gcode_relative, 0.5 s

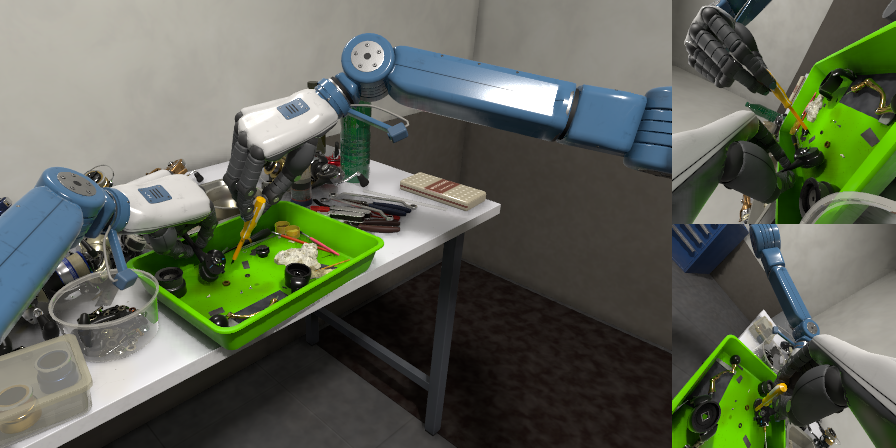R 841 -208 155, 36 22 -91, 4 97 25, 0, tips 21 52 176, 33 80 178, 8 65 173, -14 61 80, -31 59 72. L 960 -155 54, 45 -37 -82, 8 92 -37, 0, tips 21 -54 175, 23 -80 177, 10 -64 89, -14 -61 80, -31 -59 72. Camera 205 203 492, 66 -61 -44, -68 -74 0

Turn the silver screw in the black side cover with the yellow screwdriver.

T2 G91 G1 X2.6 Y-3.5 Z0.1 A0.0 B0.0 C-6.7 S0.0
